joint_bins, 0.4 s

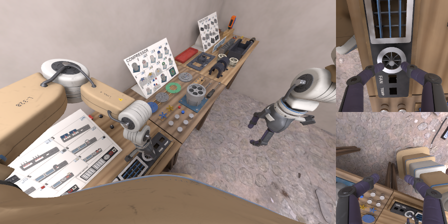R joints 123 48 -119 133 -73 13 3, 297 -303 250, 0 0 -100, -98 21 0, 50, tips 0 -34 146, 0 33 146. L joints 82 7 -114 116 -71 -19 73, 243 118 73, 0 0 -100, 57 82 0, 32, tips 0 26 145, 0 -23 145. Torso joints 607. Base. Camera 90 4 646, 58 5 -81, 8 -100 0

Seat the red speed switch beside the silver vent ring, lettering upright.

128 128 128 128 128 128 128 102 128 128 128 128 128 128 130 131 129 130 127 130 130 86 128 128 128 128 127 128 128 128 128 128
